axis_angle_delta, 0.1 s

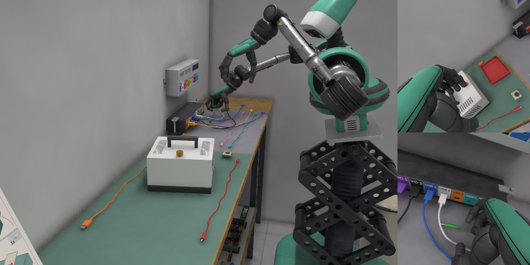R 559 -209 43, -1 34 -94, 98 -19 -8, 24, tips 16 19 107, 16 73 108, 6 44 74, -10 41 66, -21 39 59. L 373 331 308, 0 0 -100, -100 0 0, 61, tips 15 -9 125, 21 -85 126, 4 -85 125, -12 -86 122, -27 -87 110. Base. Camera 169 1622 538, 24 -92 -30, -97 -26 1

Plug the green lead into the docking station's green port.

right position: 0.3 0.4 -0.8; rotation: 0.46 -0.36 0.81 8.6; gripper: 1.3; thumb: 0.2 1.0 -0.1; index: 0.1 -0.5 0.0; middle: 0.0 0.0 0.0; ring: 0.0 0.0 -0.1; little: -0.1 0.0 0.0
left position: 0.0 0.0 0.0; gripper: 6.1; thumb: 0.0 0.0 0.0; index: 0.0 0.1 0.0; middle: 0.0 0.0 0.0; ring: 0.0 0.0 0.0
base: 0.0 0.0 0.0
